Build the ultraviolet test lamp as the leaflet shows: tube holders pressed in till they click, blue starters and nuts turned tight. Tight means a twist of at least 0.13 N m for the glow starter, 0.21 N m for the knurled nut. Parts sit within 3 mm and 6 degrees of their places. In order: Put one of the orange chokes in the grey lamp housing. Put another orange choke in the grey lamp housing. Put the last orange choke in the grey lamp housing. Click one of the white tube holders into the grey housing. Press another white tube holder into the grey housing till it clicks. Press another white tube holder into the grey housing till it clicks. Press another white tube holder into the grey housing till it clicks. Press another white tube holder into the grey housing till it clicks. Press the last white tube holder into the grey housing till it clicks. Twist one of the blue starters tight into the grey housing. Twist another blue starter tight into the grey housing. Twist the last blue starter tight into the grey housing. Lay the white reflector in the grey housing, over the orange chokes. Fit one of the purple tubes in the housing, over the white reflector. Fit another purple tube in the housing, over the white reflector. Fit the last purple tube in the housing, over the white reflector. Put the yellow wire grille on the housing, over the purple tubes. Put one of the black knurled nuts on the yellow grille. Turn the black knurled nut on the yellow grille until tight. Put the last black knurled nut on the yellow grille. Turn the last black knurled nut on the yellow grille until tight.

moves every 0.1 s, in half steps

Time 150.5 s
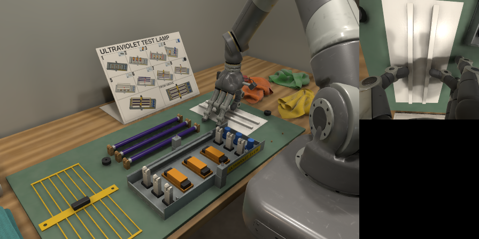C530 R550633498500600499430499429046t500465660i530596676m500534664r470606671e568496428

hold
hold
R500498500
R500496500
R500496500
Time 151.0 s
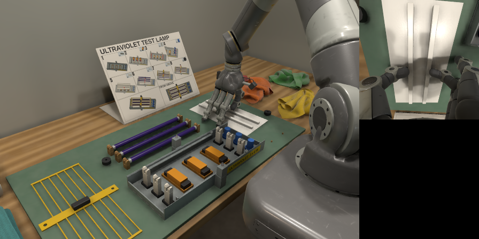C530 R550632498500600499430500429046t500465659i530595676m500534664r470607671e568496428

R500494500
R500492500
R501490498
R501488498
